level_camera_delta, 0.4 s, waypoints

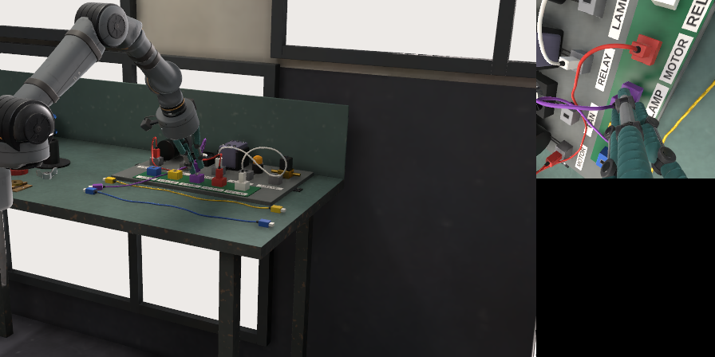R -188 490 1750, 20 87 46, 62 25 -75, 17. Base. Camera 555, 1 29 96, 100 -3 0

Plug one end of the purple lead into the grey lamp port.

R517396506501500500484
